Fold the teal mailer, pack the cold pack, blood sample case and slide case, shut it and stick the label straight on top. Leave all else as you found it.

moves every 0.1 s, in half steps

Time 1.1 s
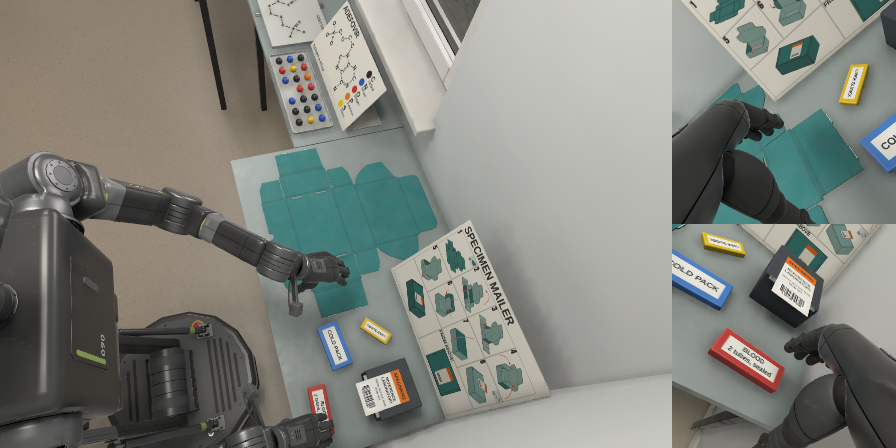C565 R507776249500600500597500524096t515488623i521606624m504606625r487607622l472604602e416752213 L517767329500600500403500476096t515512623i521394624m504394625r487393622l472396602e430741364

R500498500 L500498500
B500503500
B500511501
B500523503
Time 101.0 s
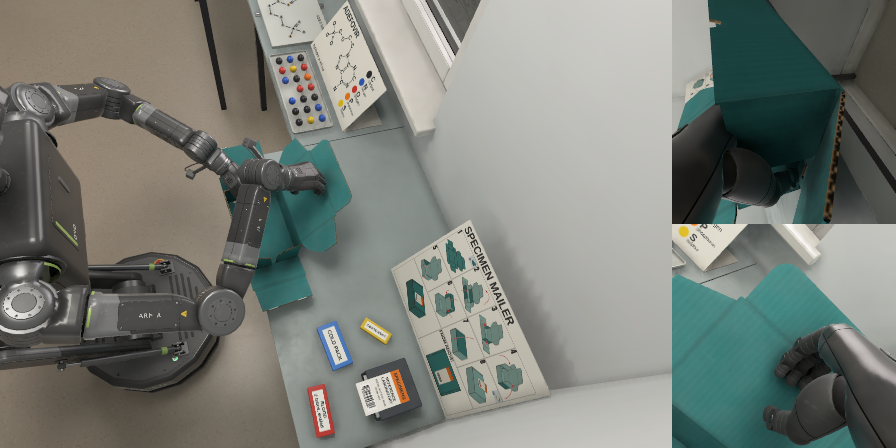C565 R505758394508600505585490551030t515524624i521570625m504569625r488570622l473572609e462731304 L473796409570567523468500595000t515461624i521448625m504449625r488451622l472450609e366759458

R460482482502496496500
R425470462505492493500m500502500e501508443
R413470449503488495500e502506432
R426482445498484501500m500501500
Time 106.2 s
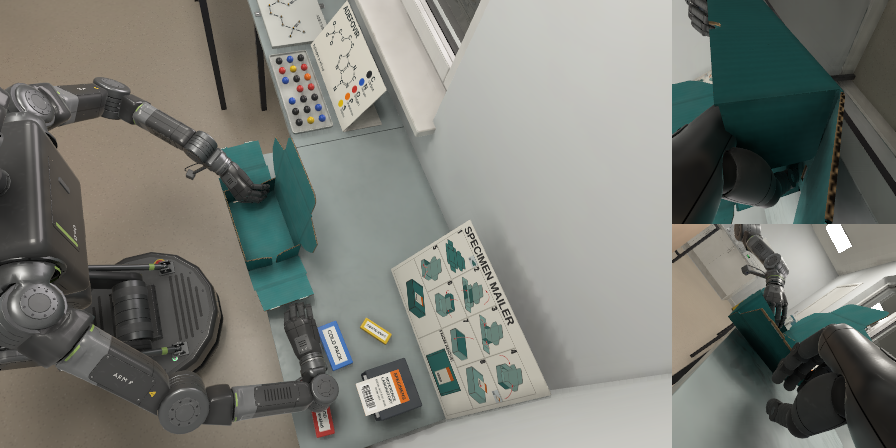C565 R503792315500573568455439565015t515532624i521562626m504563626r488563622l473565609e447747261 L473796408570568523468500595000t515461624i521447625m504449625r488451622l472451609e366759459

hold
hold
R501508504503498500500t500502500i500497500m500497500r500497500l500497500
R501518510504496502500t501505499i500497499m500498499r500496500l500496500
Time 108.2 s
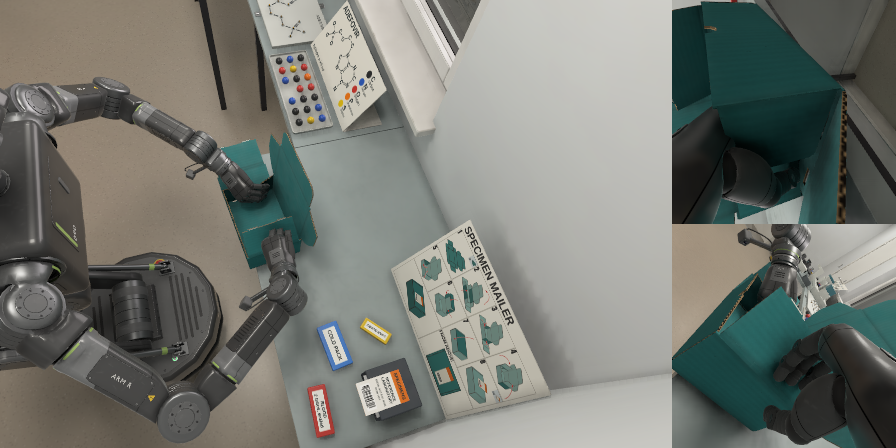C565 R490775355516590541457469585027t515524624i521565624m504569625r488570622l472572609e448740256 L473796409570567523468500595000t516461624i521446625m505450625r488453620l472451609e366759459

R489522533461512486500i500506502e531468523
R493536522461512489500i500507502e529472528
R499550511467510492500i500509502m500499500
R501558504475508495500i500509502m500498500
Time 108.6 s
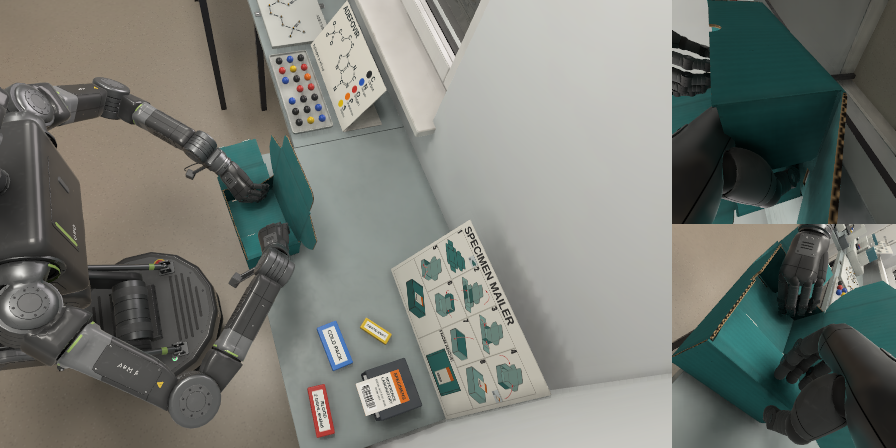C565 R489782359526595515463496593031t515524624i521570625m504571625r488570622l472572609e454735261 L473796409570567523468500595000t516461624i521446625m505450625r488453620l472451609e366759458

R500562494 Lt499484494i499509496m500504497r500501499
R496560490491502502500
R492556488495500504500i501498500m500498500
R489550491t500502500m500499500r500498500l500498500
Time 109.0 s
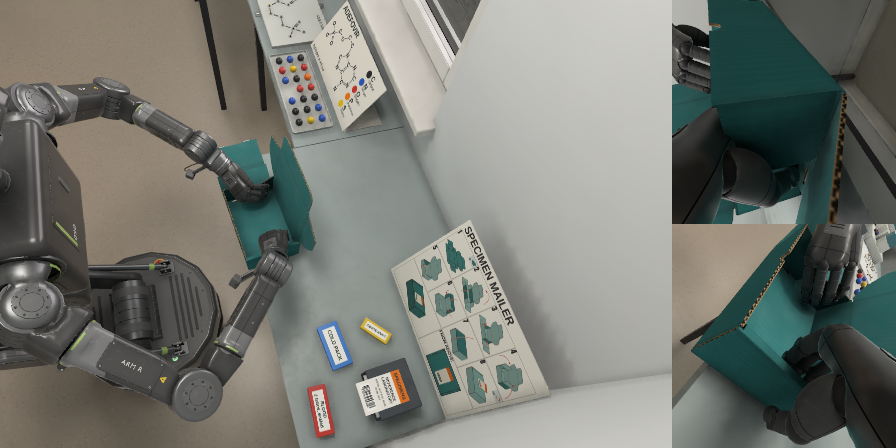C565 R488792358525596510464500593033t515524624i521574626m504571625r488570622l472571609e453738263 L472797409570568523468500595000t516461624i521446625m504450625r487452620l472451609e366759458

R488534492497500503500t501508498i500492498m500498499r500495500l500496500
R491520492494500500500t501517496i499488497m500495499r500496499l500496500
R494510490493500498500t502526491i499483495m500492497r500496499
R495508488494500500500t503524490i499483495m500492497r500495499
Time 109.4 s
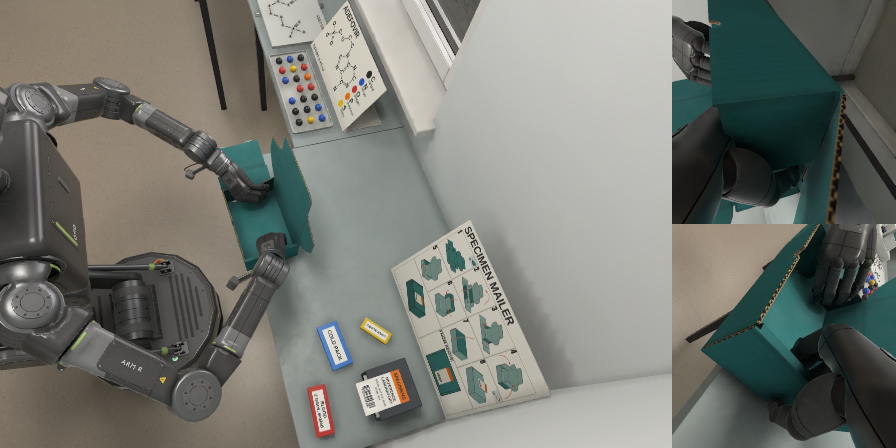C565 R486795358526596508464502593020t515534622i521569625m504568624r488566621l472567609e452739263 L472797409570568523468500595000t516461624i521447625m504449625r487451621l472451609e366759458

R497508487500500503500t504529487i500479494m501491497r500495499
R499508490508500506500
R501506492514500507500t503528487i500480494m501492498r501495499l500498500
R498506494517500507500i499482494m500493498l500496500
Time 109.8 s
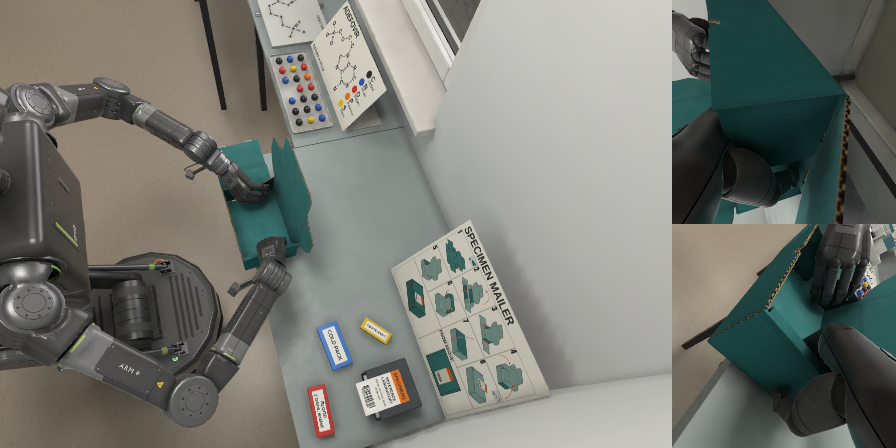C565 R486796356523596514464495593004t516543620i521561624m505562623r488562621l472566609e451740261 L473796408570567523468500595000t516461624i521447625m504449625r487452621l472451609e366759458

R499502496517500507500i499484495m500493499l500496500
R499502496517500507500t503522489i499483494r500497499l500496500
R502502496517500507500t504522489m500492497r500496499
R502502496517500507500t504523489i499482493m500491497
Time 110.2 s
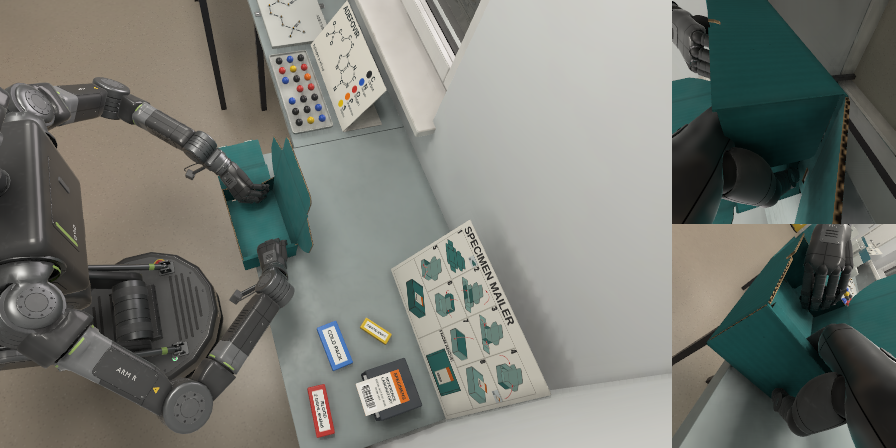C565 R486796356518595525464483592003t515543620i521560624m504562624r488563621l472564610e448743259 L472796409570567523468500595000t516461624i521447625m504449625r487451621l472451609e366759458

R502502496l501496499
Lm500506497r501501500
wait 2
Rm500491496r500495498
Rt504522490
Rt504520491i499484494
Rt503515494i500488496m501494497r500496499l500497499
Rt501505498i500496499m500498499r500499500l500499500
Rt500500499i501500500m500501500r500501500l500501500
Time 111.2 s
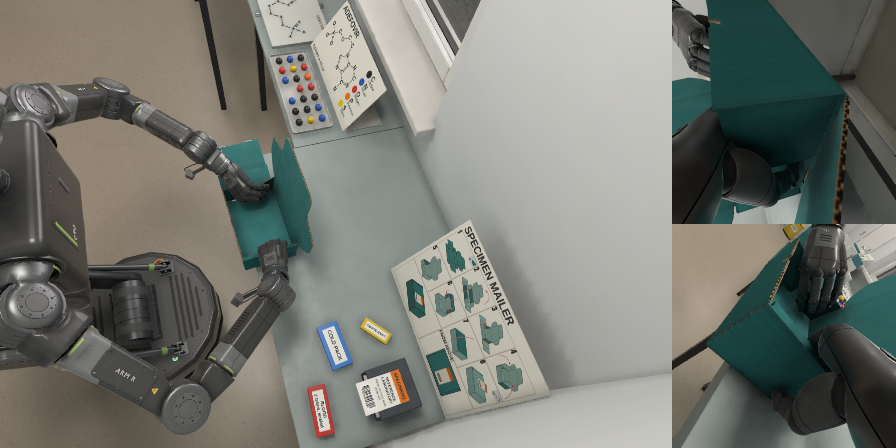C565 R486796356517595528464480591004t515542621i521561625m504562624r487563622l472565610e447744258 L472796409570567523468500595000t516461624i521447625m503449625r488451621l472451609e366759458

R500500497t500499500i500501500r500501500l500501500
R502500499502502499500t500499500m500501500r500501500l500501500
R506496500500502484500
R511494504499504469500e497488484
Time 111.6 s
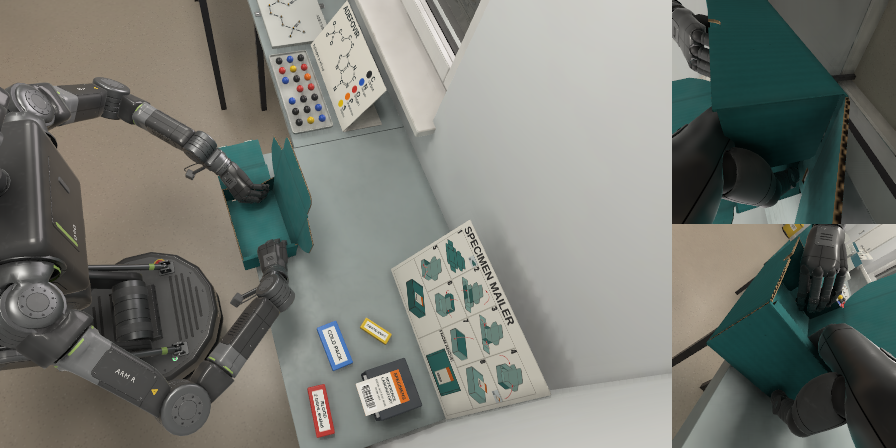C565 R486796356520594528464481591007t515540621i521563625m504564625r487565622l472567610e447744258 L472796408570567523468500595000t516461624i521447625m503449625r488451621l472451609e366759458

R514492507499504459500e497488481
R515492508500504457500i499499499r501500499e494492484
R512492508500504457500
R512492508500504457500m500499499 L498506501502500499500
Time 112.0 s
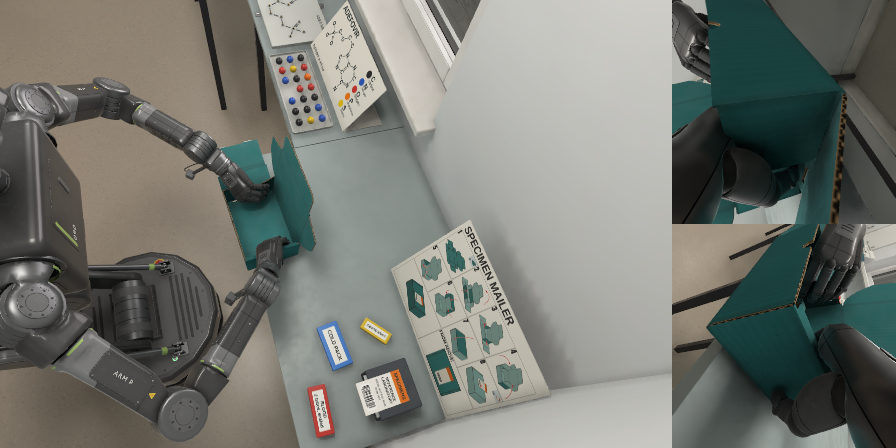C565 R490795357543586526463490592008t515540621i520563625m504564625r488565621l472567610e446743255 L473796409570567523468500595000t515461624i521447625m503449625r488451621l472451609e366759458

R511496506500504460500
R511498506500502466500t500492503i501502501m500501501r499496501l500496499
R508504503500502479500t500496502i501499500m500500501r499495501
R504512502t501502500i500496499m500498500 Lt498485494
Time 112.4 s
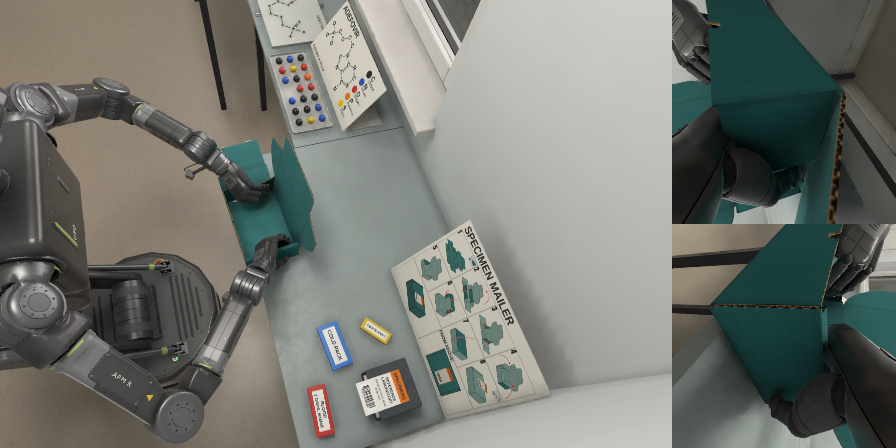C565 R493794358564572525464500593013t515535623i521564625m504564625r487562622l472563609e443745254 L472796409570567524468500595000t515461624i521447625m503449625r488451621l472451609e366759458

R500514500t500494501i500500501m500499500r500502500l500503500 L500506500
R499518498t500493502r501504499
R500520497
R500522497r500501500
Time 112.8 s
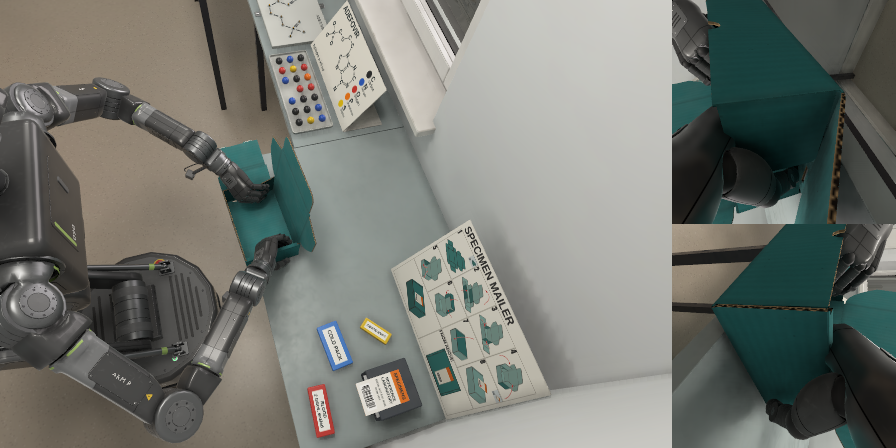C565 R493795359564572525464499593017t515531624i521564626m504563625r488564621l472566609e443746254 L472796409570567524468500595000t515461624i521447625m503449625r488451621l472451609e366759458

R500522497m500501500
Ri500500499
hold
hold
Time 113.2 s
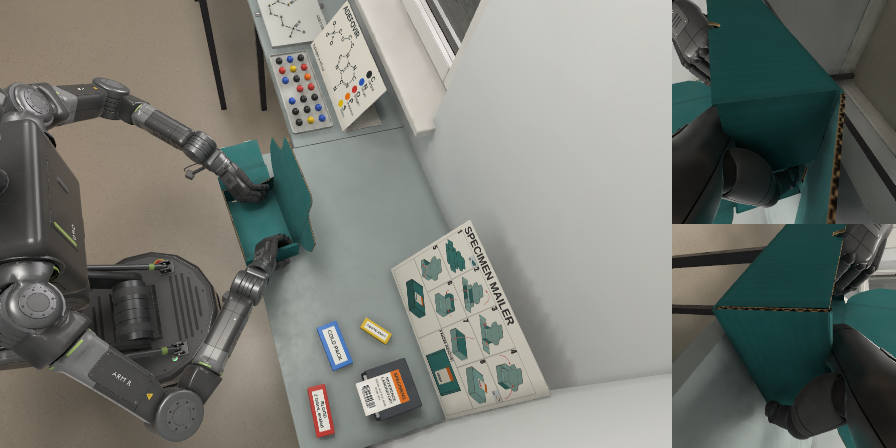C565 R493795359563573525464499593019t515529625i521563625m504564625r487564622l472566609e443746255 L472797409570568524468500595000t515461624i521447625m503449625r488451621l472451609e366759458

hold
hold
L503500500500500500500
hold
hold
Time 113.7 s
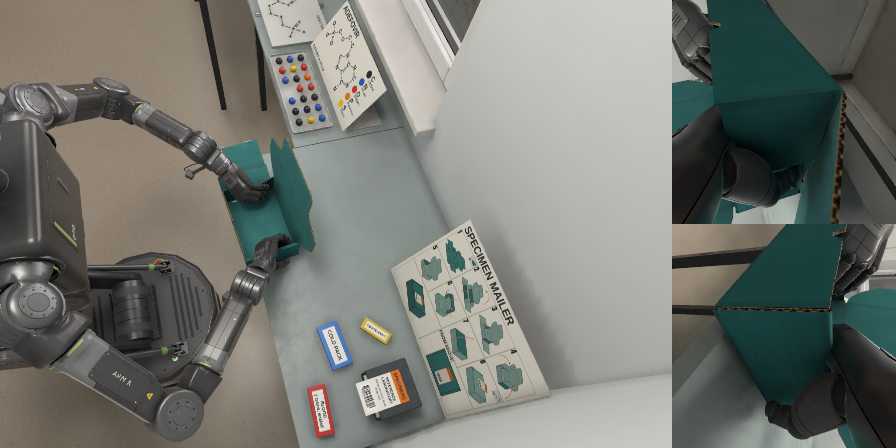C565 R493795359563573525464499593019t515529625i521564625m504564625r487564622l472566609e444746255 L472796409569568524468499595000t515461624i521447625m503449625r488451621l472451609e366759458

hold
L500500500
Lt499489496i499507497m501504498r500501500
Lt500497499i500502499m500501499r500501500
Lt500501500i500499500m500499500r500499500l500499500
Lt500501500i500499500m500499500r500498500l500498500
Lt500502500i500498500m500498500r500497500l500497500
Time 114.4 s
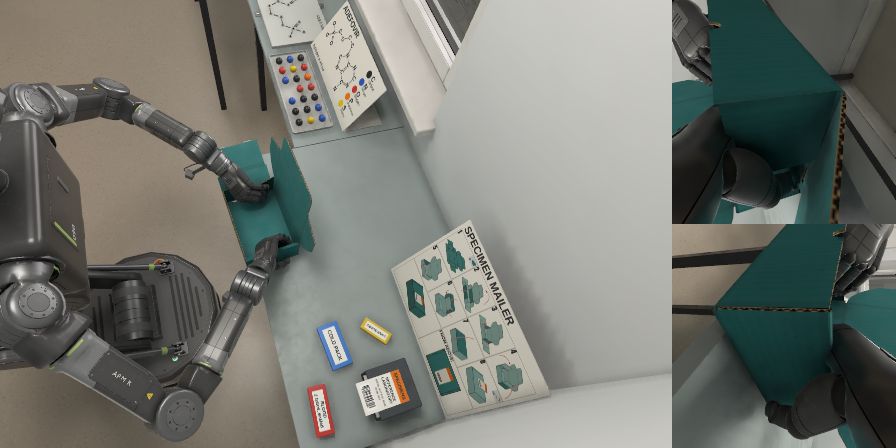C565 R493795359563573525464499593019t515529625i521564625m504564625r487564622l472566609e444746255 L472796409569568524468500595001t516463624i521445625m504448625r488450621l472450609e366759458

Lt499502500i500498500m500497500r500497500l500497500
Lt499506500i500494500m500492500r500492500l500494500
Lt499512500i500490500m500487500r500490500l500483500
Lt500513500l500485500
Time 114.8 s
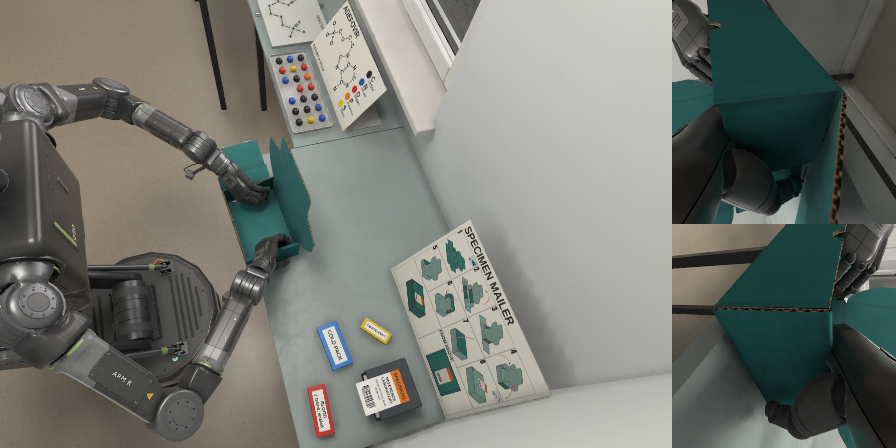C565 R493795359563573525464499593019t515529625i521564625m504564625r487564622l472566609e444746255 L472796409569568524468500595019t515472624i521437625m503438625r488441621l472438609e366759458

Lt500506500r500491500
Lt500499500l500496500
hold
L498494501498500501500
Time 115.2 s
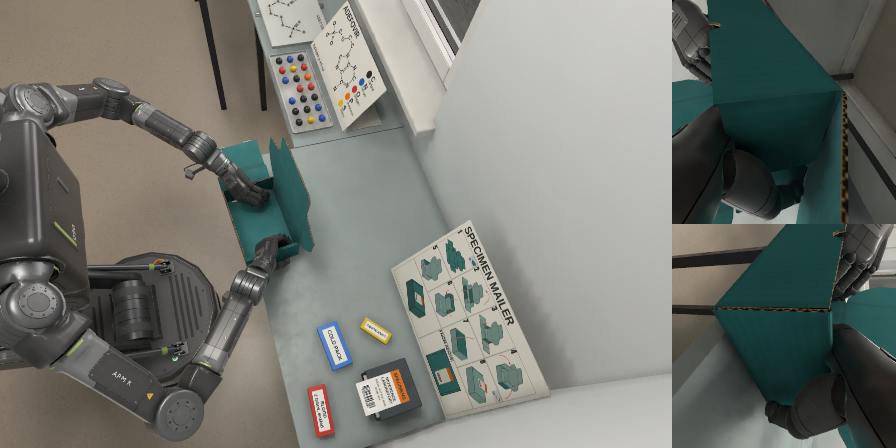C565 R493795359563573525464499593019t515529625i521564625m504564625r487564622l472566609e444746255 L472796409570568524468500595025t515474624i521434625m503434625r488434621l472431609e366759458

L486470502495494512500
L476442503488490526500
L472424501485488534500
L476424503483492539500
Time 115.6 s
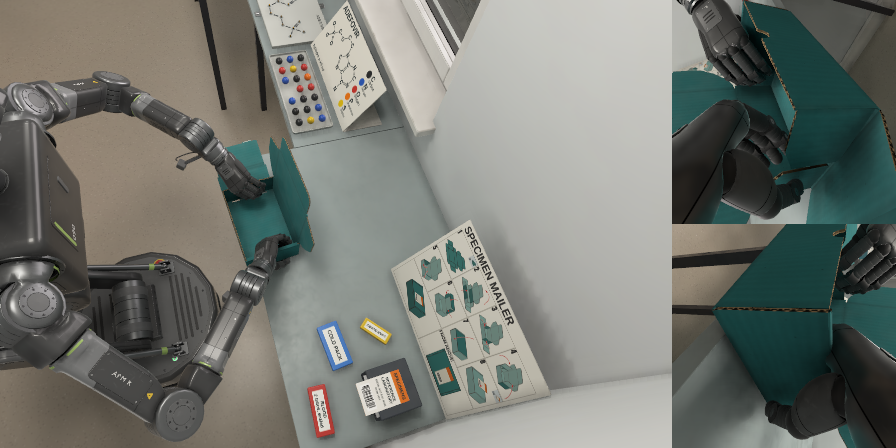C565 R493795359563573525464499593019t515529625i521564625m504564625r487564622l472566609e444746255 L467786409555580522462501593024t515473624i521434625m503434625r488433621l472431609e368755461

L480426501483494539500
L482430513479494537500l500501500
L477430544471494528500t501495500i500502500m501501500
L472434580468494518500t500498500m501502500r500502500l500502500
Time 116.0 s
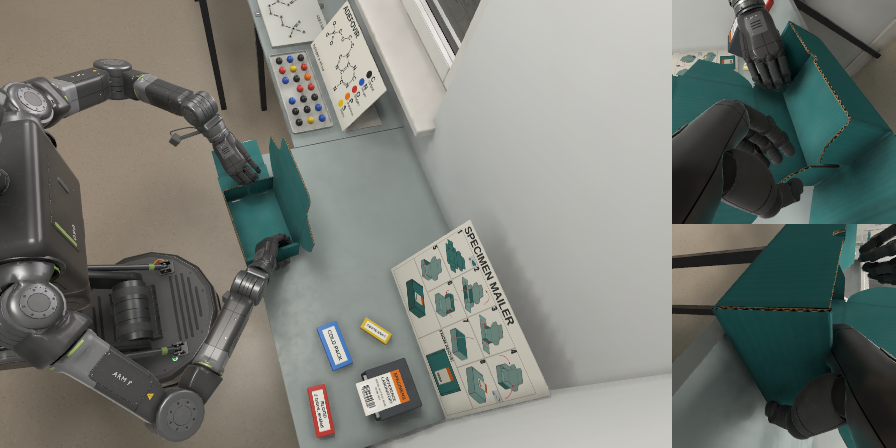C565 R493795359563573525464499593019t515529625i521564625m504564625r487564622l472566609e444746255 L462773414536593509458507590021t515471624i521435625m504434625r488433621l472432609e372747466

L467446605466498506500t500497500m500501500
L465466612467506499500t501492498i499505499m500503499r500503500l500503500
L468488615471516491500t500500501i499500500m499500500e428484518
L469508614473524487500t500496499i500502500m500501500
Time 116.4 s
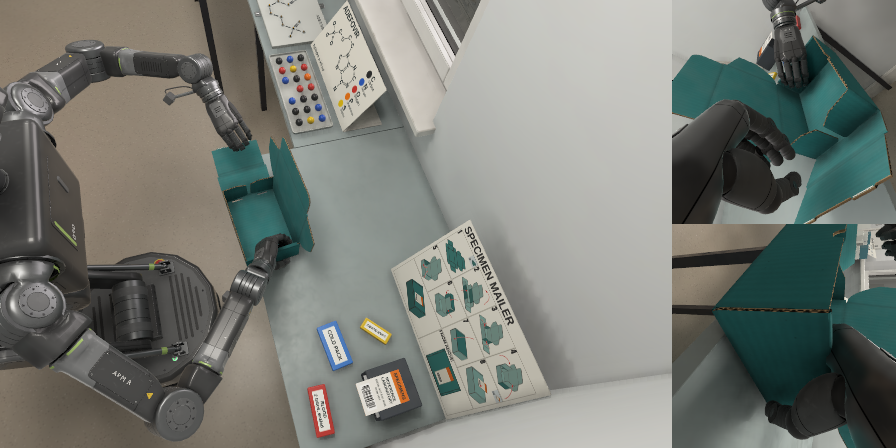C565 R493795359563573525464499593019t515529625i521564625m504564625r487564622l472566609e444746255 L455767435538592488464527589015t515467624i520438625m504436625r488437621l472435609e357740473

L473536597471526482500t499503501i500500501m500501501
L477558581469522482500t500496499i500502500m500501500
L483578557468520485500t501490497i500505498m500503499
L490588538468516488500t500502501i500499500m500501500
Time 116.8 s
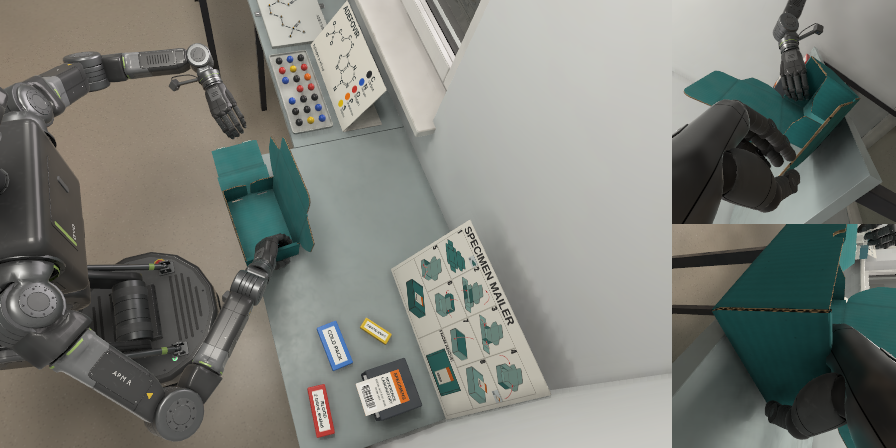C565 R493795359563573525464499593019t515529625i521564625m504564625r487564622l472566609e444746255 L450778449545582463482549585007t516461622i521441624m504438625r488437621l472435609e354746470

L498598515471514488500
L503594500477510491500
L505562493486506496500
Lt500501500
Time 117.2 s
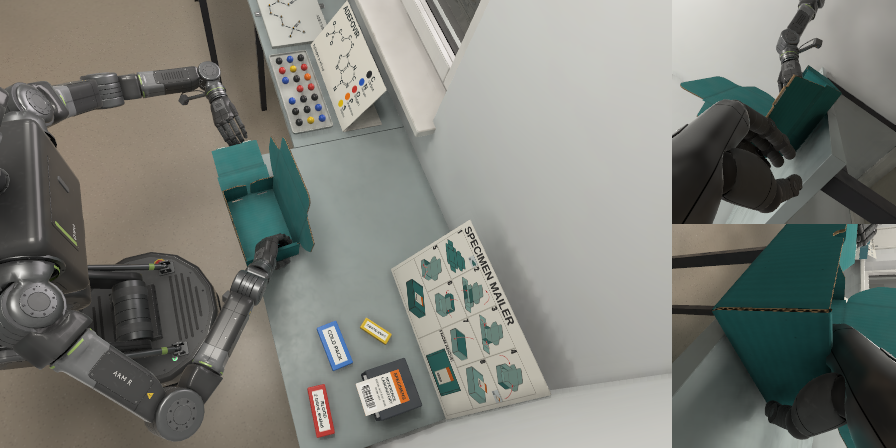C565 R493795359563573525464499593019t515529625i521564625m504564625r487564622l472566609e444746255 L450792449547572449489562578016t515468625i521438625m504438625r488437621l472435609e362756462

L502504496500502500500
hold
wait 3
L502498499
hold
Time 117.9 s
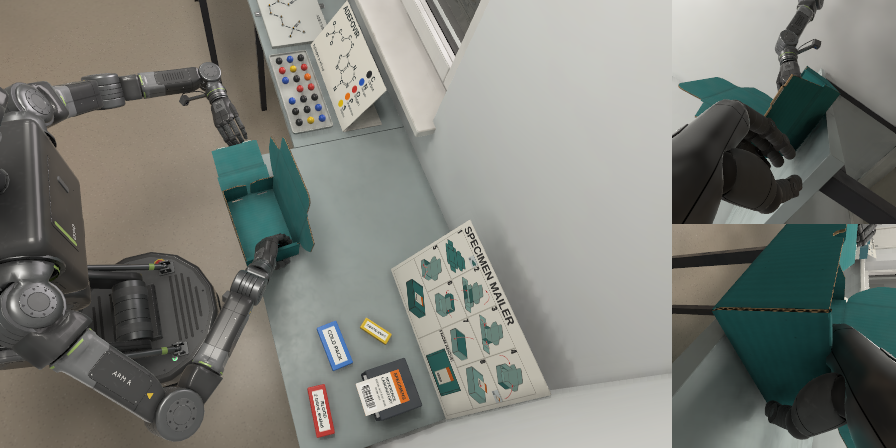C565 R493795359563573525464499593019t515529625i521564625m504564625r487564622l472566609e444746255 L450792449546573449490561578016t515469625i521437625m504438625r488437621l472435609e363756462

hold
L503498495m500499500
L512500471
L522500446t500502500i500498500m500498500r500498500l500498500e496508493
L527478434
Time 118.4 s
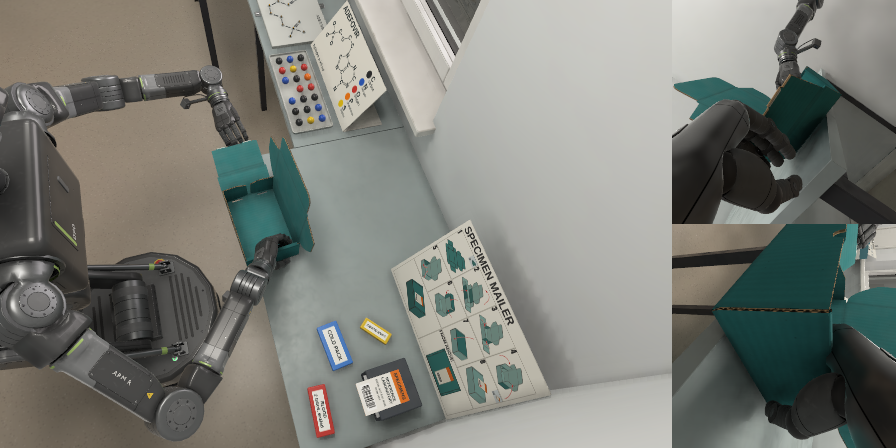C565 R493795359563573525464499593019t515529625i521564625m504564625r487564622l472566609e444746255 L452793444546573449490561578017t515469625i521437625m504437625r488436621l472435609e363757461

L527450434t500503500i500498500m500498500l500498500
L529436433t500503500i500497500m500497500r500497500l500497500
L530438428501498502500i500498500r500498500l500498500
L534446420507496502500t500504500i500496500m500495500r500496500l500496500
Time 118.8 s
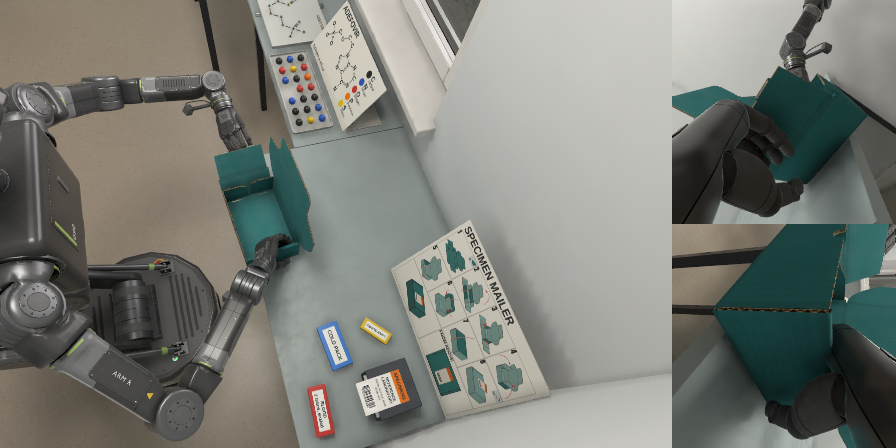C565 R493795359563573525464499593019t515529625i521564625m504564625r487564622l472566609e444746255 L457784433546573449490561579023t515472625i521434625m504435625r488434621l472432609e362757461

L536454416512494505500m500495500
L535466419523492509500m500495500e525482510
L533478426532490512500e530472516
L527488439535488512500
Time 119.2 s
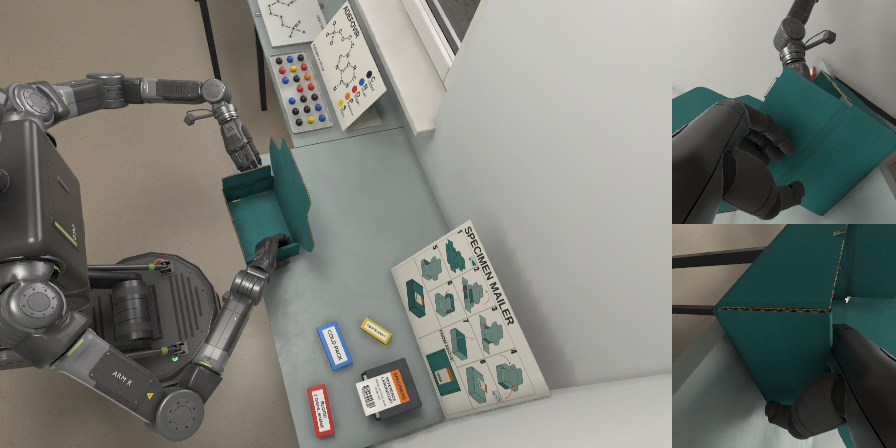C565 R493795359563573525464499593019t515529625i521564625m504564625r487564622l472566609e444746255 L464776416543582463482548586030t515475625i521431625m504430625r488430621l472429609e367754463

L522496449536486514500
L519504457537486515500
L517512461537488515500i501493501m500498501
L515524471537488515500i501490502m500500501
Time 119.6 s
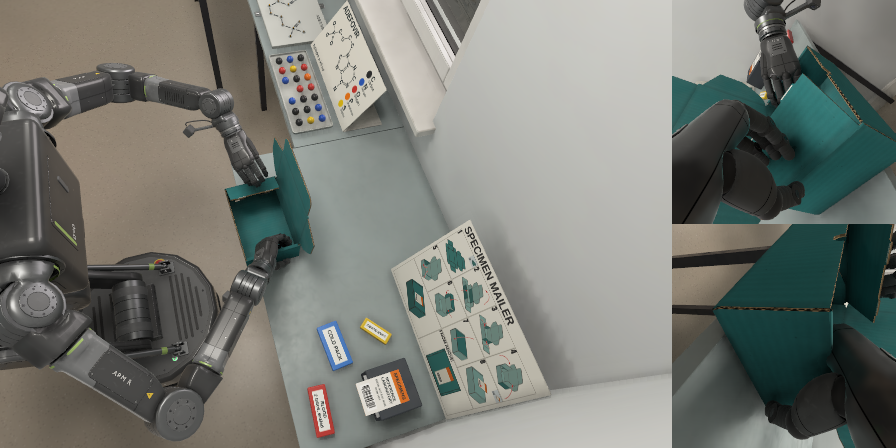C565 R493795359563573525464499593019t515529625i521564625m504564625r487564622l472566609e444746255 L468776409537592489470523593027t515475625i521439623m504428625r488430621l472429609e375749464

L511536480536488517500i501488503m500502500
L508548491527490516500i501490503
L502554499519492513500i500493502
L497556503509496508500
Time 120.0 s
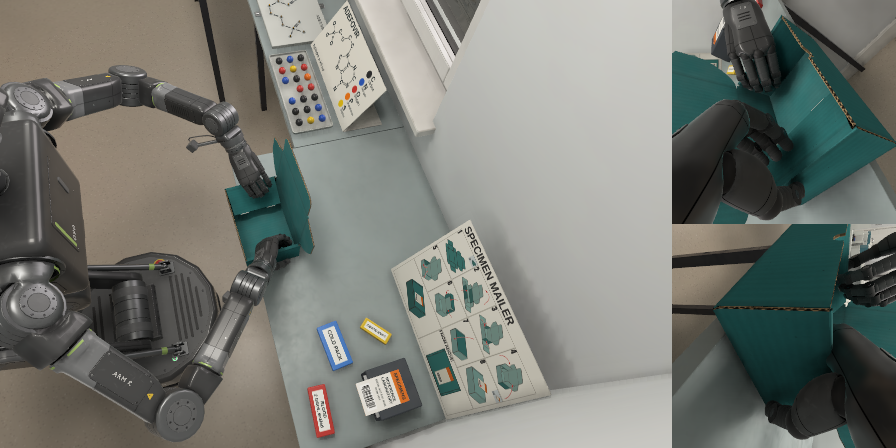C565 R493795359563573525464499593019t515529625i521564625m504564625r487564622l472566609e444746255 L469784407528596509463502593033t515476625i521426627m504430625r488430621l472429609e382748461

L493556504502498506500i500500499
L490554501500500506500i500503499
L489548496t500499500i500505499m501500500r500502500l500503500
L489530496503500503500t501492498i500509498m500502499r500505500l500505500
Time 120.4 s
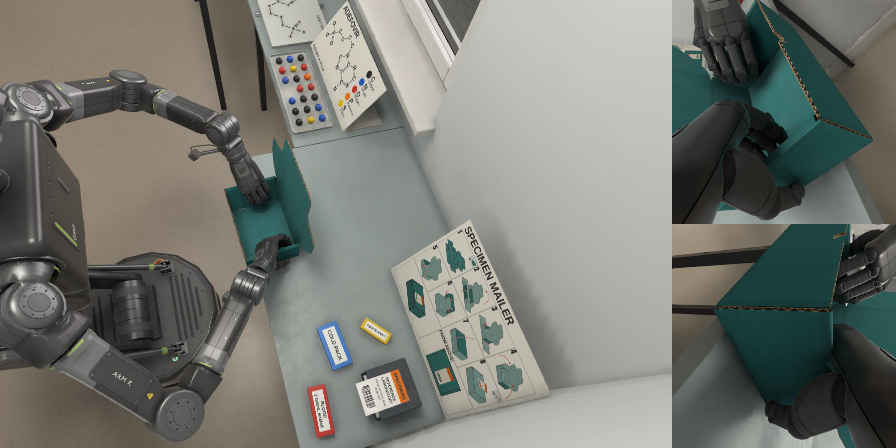C565 R493795359563573525464499593019t515529625i521564625m504564625r487564622l472566609e444746255 L468794407525596510462500593033t515476625i521427626m504429625r488431621l472429609e381751460

L490516498i500508499
L491506502504500502500t501492498
L493504501t501492498m500501500r500501500
L493504501498500501500t501491498i500505499
